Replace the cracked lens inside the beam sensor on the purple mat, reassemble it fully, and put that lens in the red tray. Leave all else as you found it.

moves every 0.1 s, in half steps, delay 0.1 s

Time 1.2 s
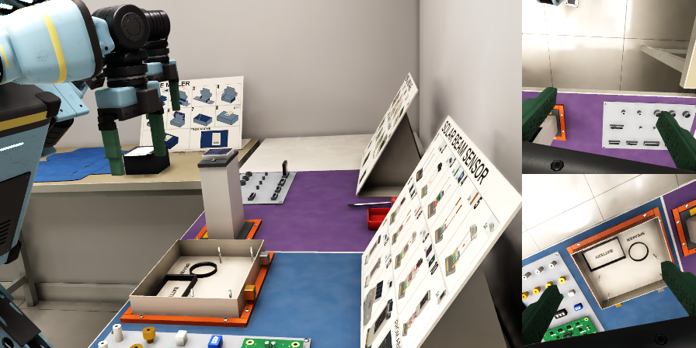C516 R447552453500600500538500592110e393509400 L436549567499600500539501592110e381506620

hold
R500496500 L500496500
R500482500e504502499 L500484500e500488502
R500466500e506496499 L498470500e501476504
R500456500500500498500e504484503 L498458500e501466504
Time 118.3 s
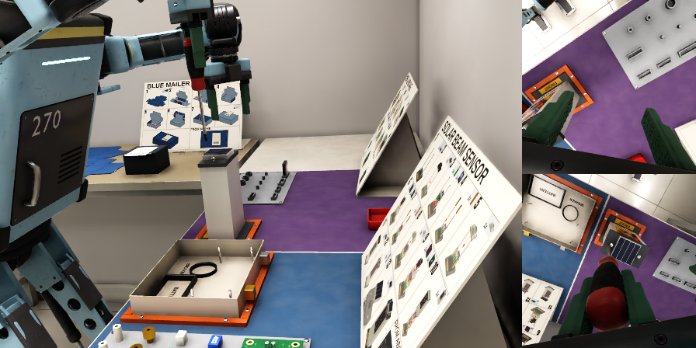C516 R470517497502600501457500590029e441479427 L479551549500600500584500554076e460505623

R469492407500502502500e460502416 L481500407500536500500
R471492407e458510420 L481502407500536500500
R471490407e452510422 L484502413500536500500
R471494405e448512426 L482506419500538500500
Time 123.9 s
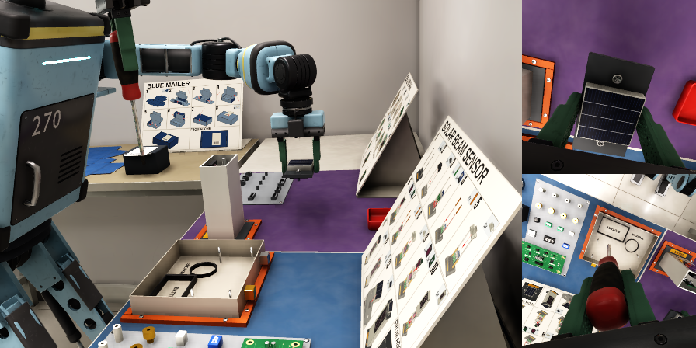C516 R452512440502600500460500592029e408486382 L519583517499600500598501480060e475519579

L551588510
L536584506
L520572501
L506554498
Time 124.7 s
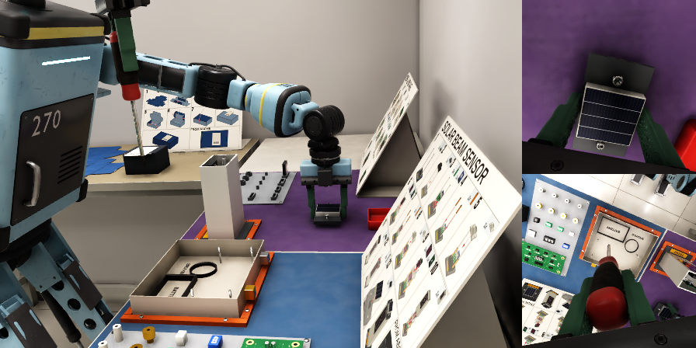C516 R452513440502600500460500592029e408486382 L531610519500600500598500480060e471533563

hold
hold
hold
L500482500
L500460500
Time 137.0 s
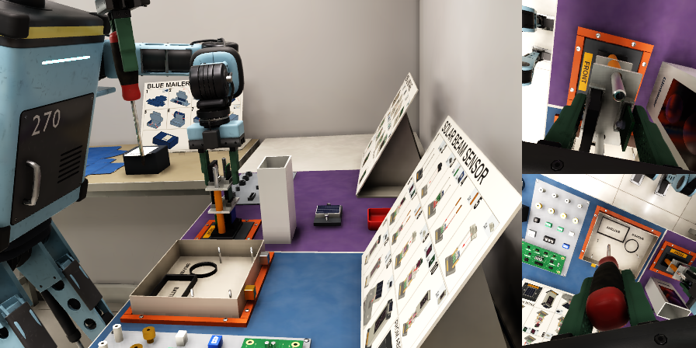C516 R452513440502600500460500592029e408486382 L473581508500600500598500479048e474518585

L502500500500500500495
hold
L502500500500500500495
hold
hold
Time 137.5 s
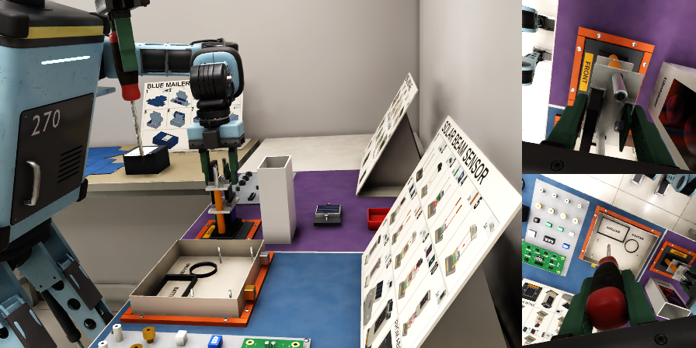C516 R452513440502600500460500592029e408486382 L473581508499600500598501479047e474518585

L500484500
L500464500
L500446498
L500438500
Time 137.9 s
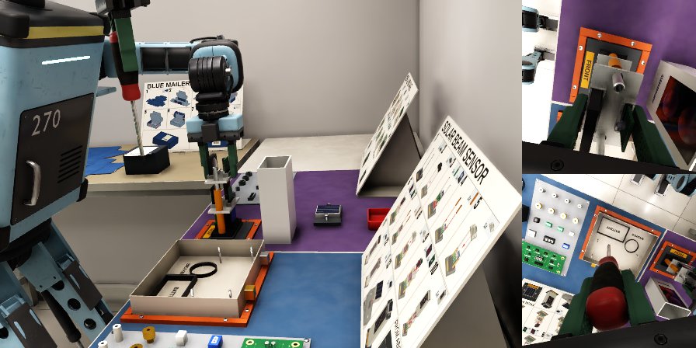C516 R452513440502600500460500592029e408486382 L473575508499600500598501479047e474517586

L500446500
L500462500
L500480500
Le502488498
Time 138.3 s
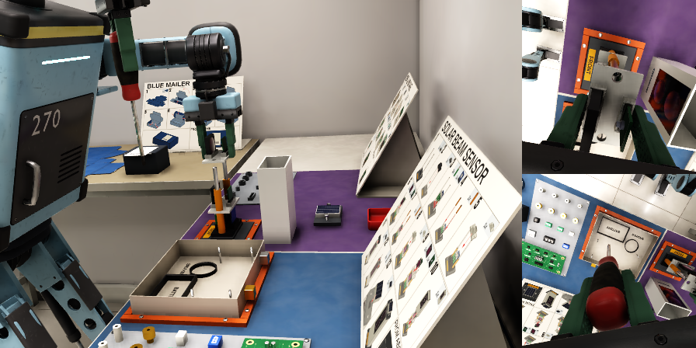C516 R452513440502600500460500592029e408486382 L473565508500600500598500479047e475511586

hold
hold
hold
hold
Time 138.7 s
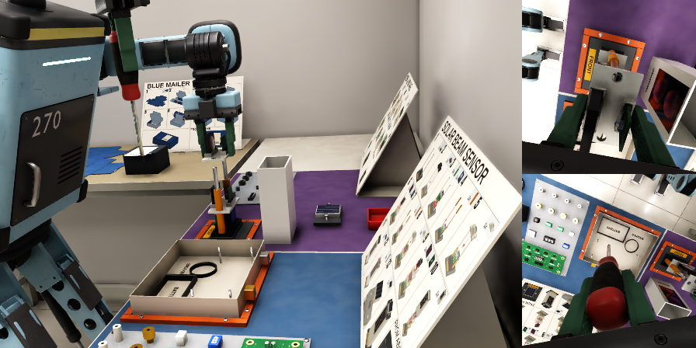C516 R452512440502600500460500592029e408486382 L473565508500600500598500479047e475510586

L510484508
L525466517
L539452528
L550444536
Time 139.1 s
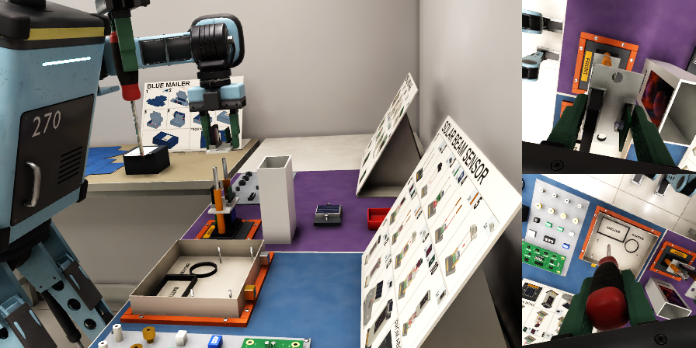C516 R452513440502600500460500592029e408486382 L477560511500600500598500479047e475508587

L562444543500498500500
L570458549
L575486550
L573516551
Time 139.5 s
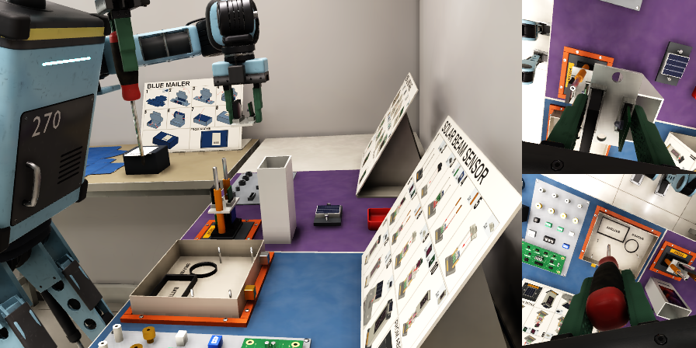C516 R452513440502600500460500592029e408486382 L491550520500600499598500480047e473504594

L562550543e495520520
L548574534e497528514
L535588522
L525596515
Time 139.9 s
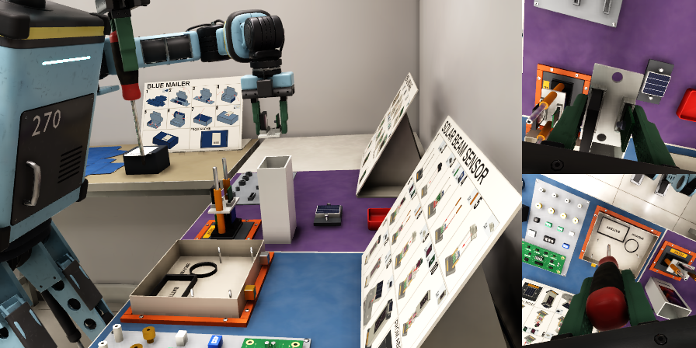C516 R452513440502600500460500592029e408486382 L504562529500600500598500480047e472508599

L519596511
L514596509
L508596506e498540492
L506598504e497540488
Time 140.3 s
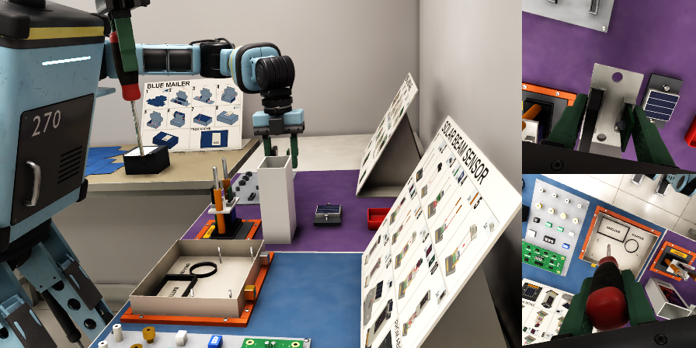C516 R452513440502600500460500592029e408486382 L507581531500600500598500480047e471519599

L504596502e497542486
L502592502
L502568500
L500546500
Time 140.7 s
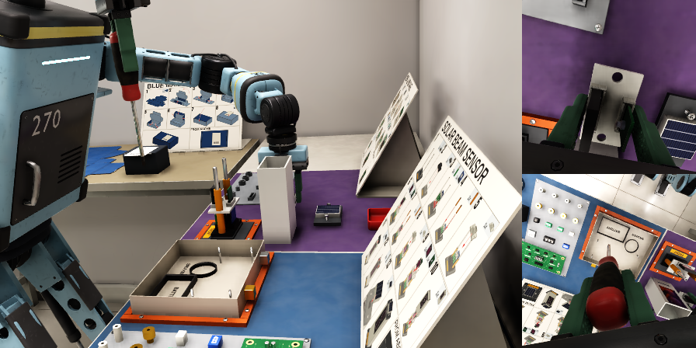C516 R452513440502600500460500592029e408486382 L508604532500600500598500480047e471528597

L500530500502500500500
L500518500502500500515
L500508500
hold
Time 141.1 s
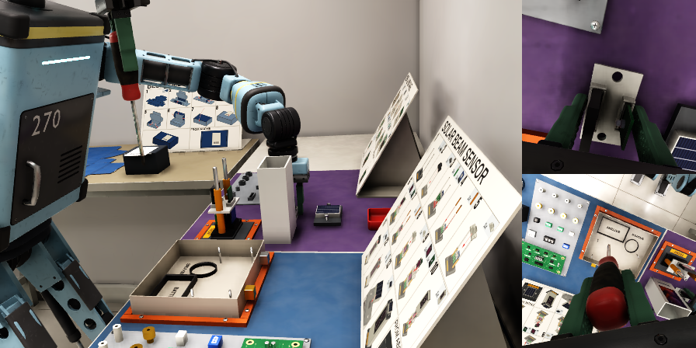C516 R452513440502600500460500592029e408486382 L508610532500600500598500480050e470532595

hold
hold
hold
hold
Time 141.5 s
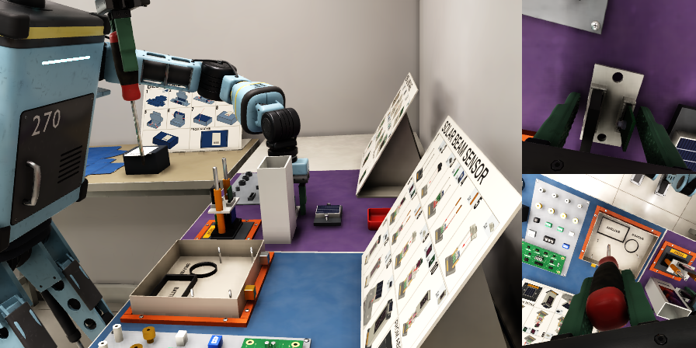C516 R452513440502600500460500592029e408486382 L508610532500600500598500480062e470532595

hold
L500484500
L500464500
L500442500498498500500
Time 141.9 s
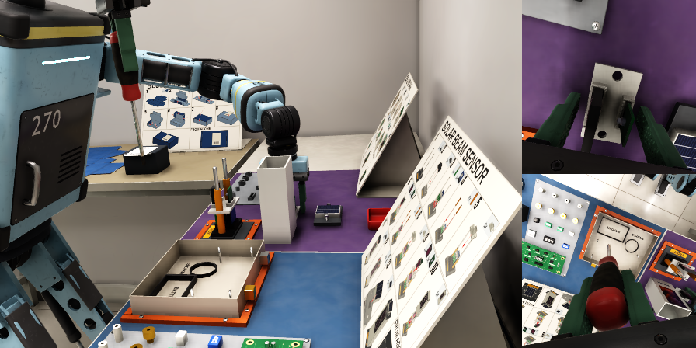C516 R452513440502600500460500592029e408486382 L508608532500600500598500480062e470531595

L498428500498494500500
L496424498500484500500e505460512
L490426494500472500497e506462508
L484430491500464500500e504468506
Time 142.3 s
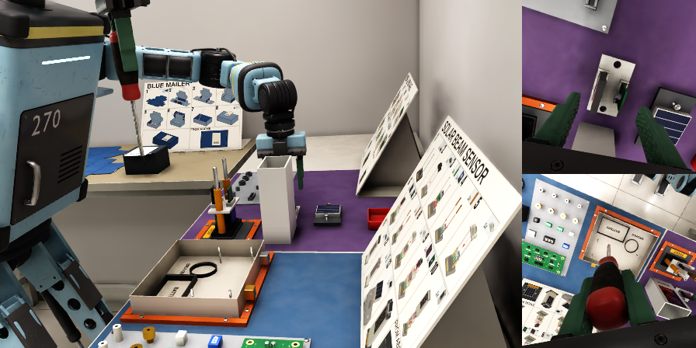C516 R452513440502600500460500592029e408486382 L507592532500600500599500489062e471524598

L477434489500464500500e502472504
L475436485500464500500e502472502
L469442481500464502500
L463448478500464502500
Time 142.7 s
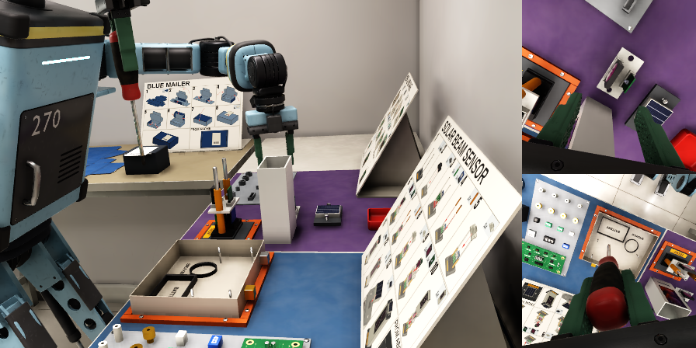C516 R452513440502600500460500592029e408486382 L502578529500600500599500517059e471517599

L461448478500466500500
L457454476500466500497
L455458474500464500500
L453464472500464500500
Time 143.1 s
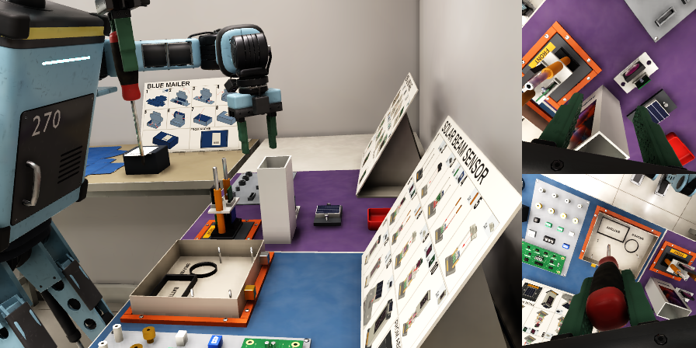C516 R452513440502600500460500592029e408486382 L495568524500600500592500539056e472513598

L453468472498464500500e503480486
L453474474498464500500
L455478474500464500500
L455484474500464500497
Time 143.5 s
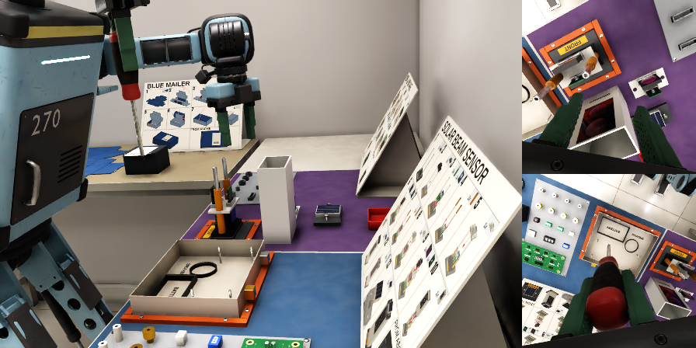C516 R452512440502600500460500592029e408486382 L484561519500600500578500563056e473509595

L459488476500464500500
L461494478498466500500
L465498480498466500500
L469506481500464500500
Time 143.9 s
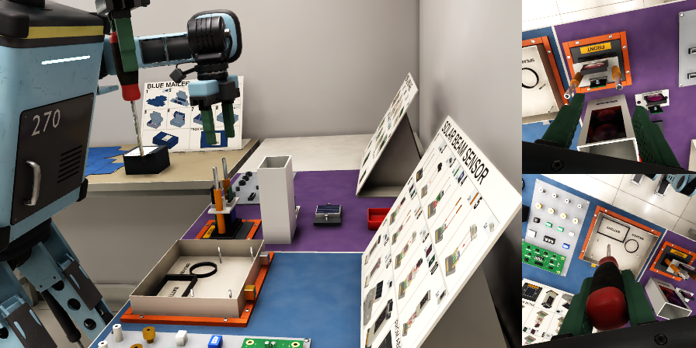C516 R452513440502600500460500592029e408486382 L474558513501600500555500584053e474508590

L473512485500464500500
L479518489498464500500e502502490
L488522491498466500500
L494524496500474500500
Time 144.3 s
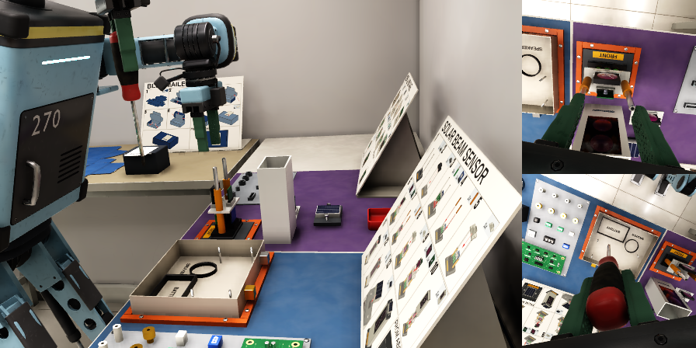C516 R452513440502600500460500592029e408486382 L469560510500600500533500594053e475509587

L496524498500484502500
L500514500
hold
hold
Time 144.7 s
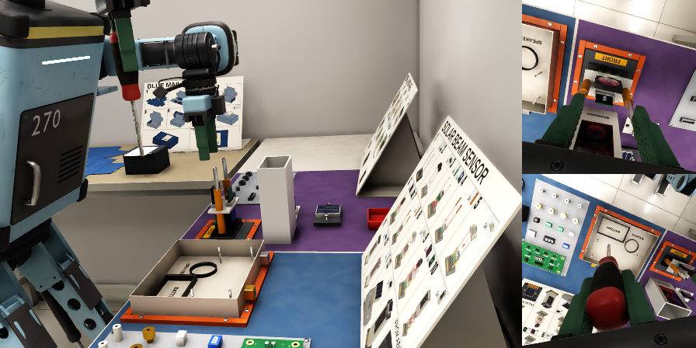C516 R452513440502600500460500592029e408486382 L468565509500600500520500598053e475511586

hold
L500514500
L500528500
L500542500
L500550500500500498500
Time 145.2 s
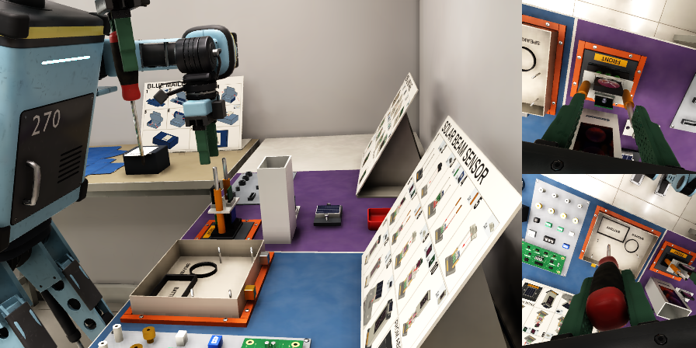C516 R452513440502600500460500592029e408486382 L468567509500600500520500598053e475513586

L500556500
L500554500
L500544500
L500532500
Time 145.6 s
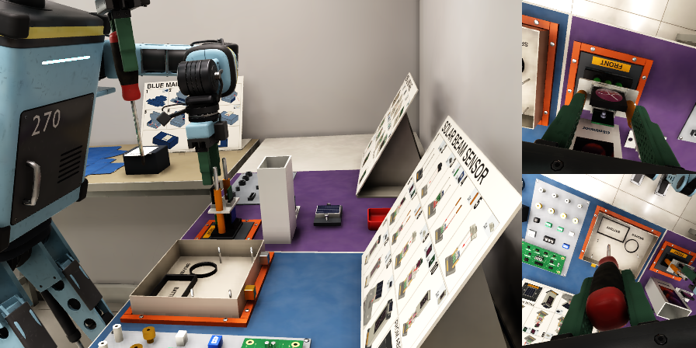C516 R452513440502600500460500592029e408486382 L468579509500600500520500598053e474520586

L502520500
L500514500
L500508500
hold
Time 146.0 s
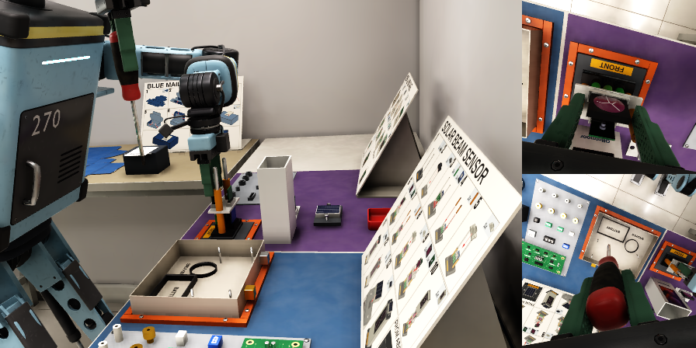C516 R452513440502600500460500592029e408486382 L468585509500600500520500598053e474523586

hold
L500500500500500500495
hold
L500500500500500500495
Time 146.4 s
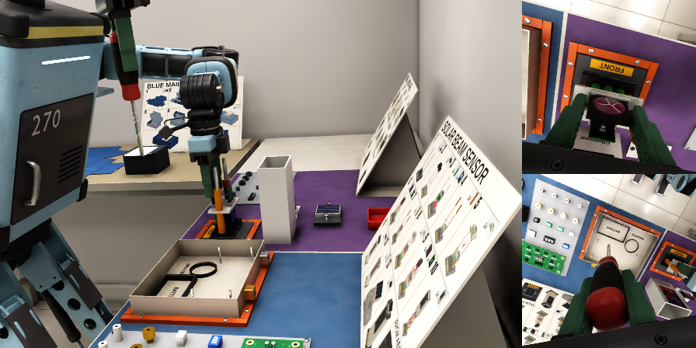C516 R452513440502600500460500592029e408486382 L468585509500600500520500598048e474523586

hold
L500500500500500500495
hold
L500500500500500500495
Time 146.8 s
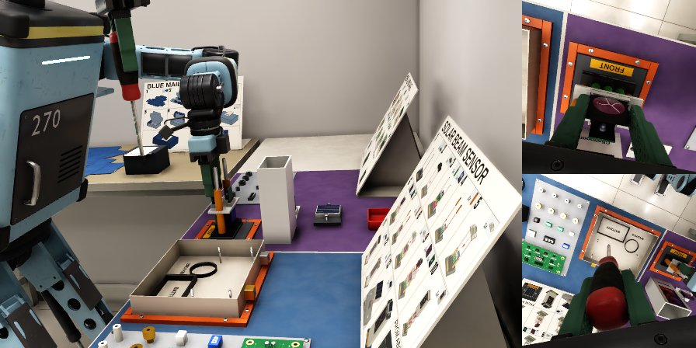C516 R452513440502600500460500592029e408486382 L468585509500600500520500598043e474523586

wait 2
L500488500e502486500
L500476500
L498472500
L498478502
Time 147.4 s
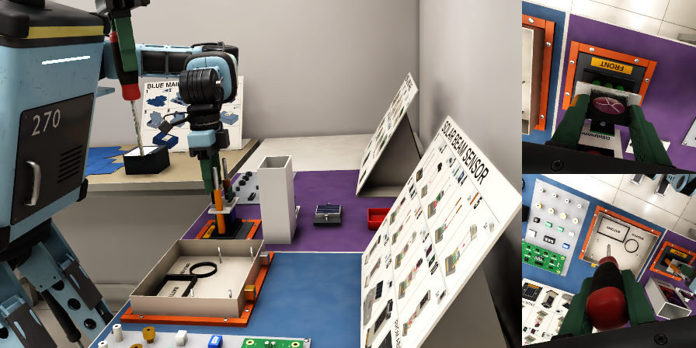C516 R452513440502600500460500592029e408486382 L468582509500600500520500598043e474521586

hold
L500496500
hold
hold
L492486500
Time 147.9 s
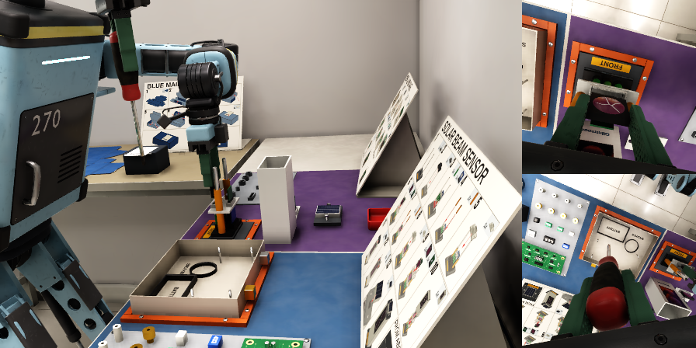C516 R452513440502600500460500592029e408486382 L468579510500600500520500598043e474519586

L482468507
L479452523
L484448545
L505464570
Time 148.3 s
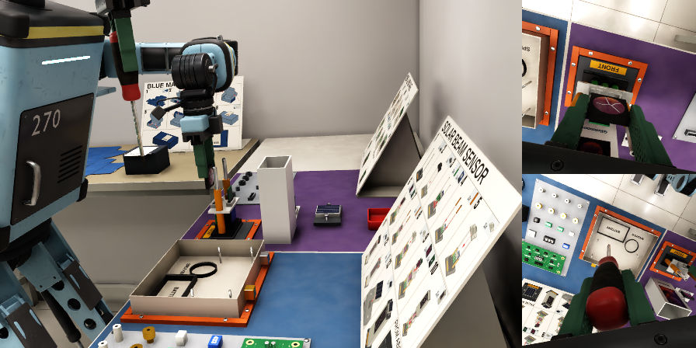C516 R452513440502600500460500592029e408486382 L465575511500600500520500598043e474516588

L527488593e475486593
L541506600e467494598
L545514598e460502592
L547520594e456506584
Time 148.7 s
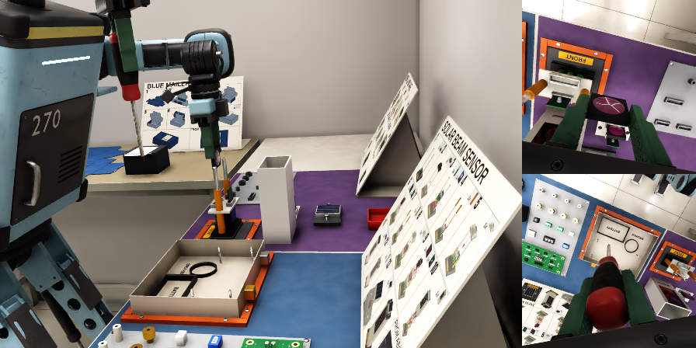C516 R452513440502600500460500592029e408486382 L469569530500600500520500598043e469513607

L551524592e454504576
L551528592
L552528590
L552530590
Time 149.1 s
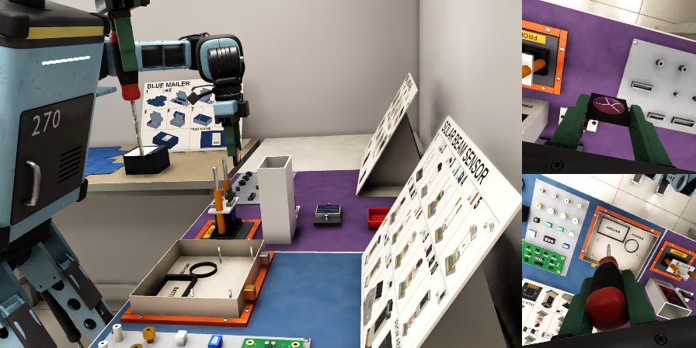C516 R452513440502600500460500592029e408486382 L480574551500600499520501598043e459514625

L552534588
L552536586
L552536586
L552540586502500500500e479502519
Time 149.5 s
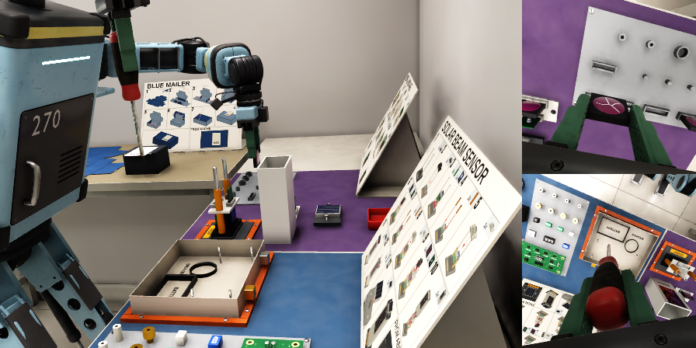C516 R452513440502600500460500592029e408486382 L492582570500600499520501598043e450517634

L550544582e487502513
L545544570
L535546556
L520536531
